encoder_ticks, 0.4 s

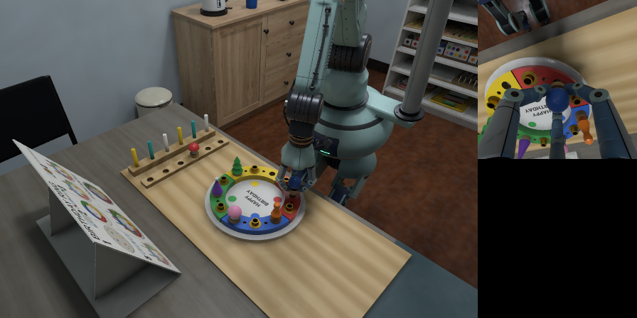R joints -18 20 127 -8 24 -16, 339 118 84, 0 0 -100, 75 66 0, 22, tips 0 -19 146, 17 9 145, -16 9 145. Torso joints 236. Base. Camera 934 518 744, -54 -56 -63, -72 69 0
1843,2280,3489,1959,2323,1862,22,0,-19,146,17,9,145,-16,9,145,236,0,0,2048

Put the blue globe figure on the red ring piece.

1844,2284,3491,1963,2315,1858,7,0,-14,143,9,5,141,-8,5,142,236,0,0,2048
